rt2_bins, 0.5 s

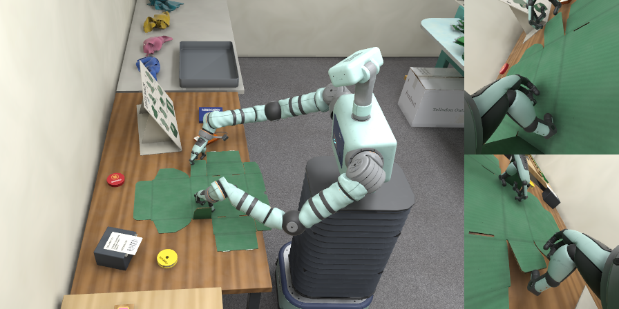R 655 -147 35, 9 10 -99, 62 77 14, 30, tips 10 10 91, 13 68 92, 5 37 62. L 613 85 1, 0 0 -100, -78 63 0, 28, tips 13 -11 91, 13 -67 91, 6 -36 63. Base. Camera 562 1271 1292, -3 -76 -65, -100 0 4

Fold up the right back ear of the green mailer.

0 125 167 152 127 128 122 172 129 129 127 128 128 128 128 128 128 128 128 128 128 127 128 167 128 128 128 128 128 128 128 128 128 128 128 128
